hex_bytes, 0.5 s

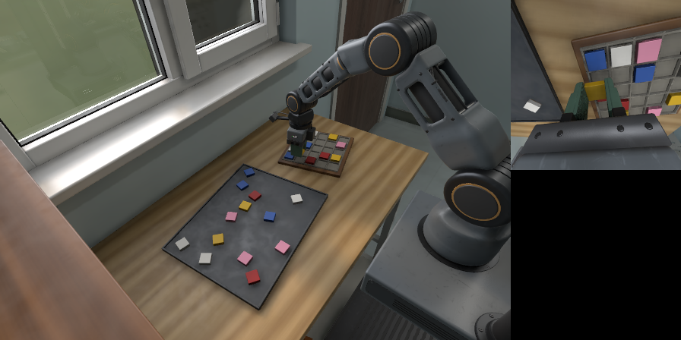R 89 626 780, -4 100 1, 43 1 90, 29. Base. Camera 689, -6 67 74, 100 9 0

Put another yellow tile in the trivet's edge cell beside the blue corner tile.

7D18438628068007E5BDB800800800
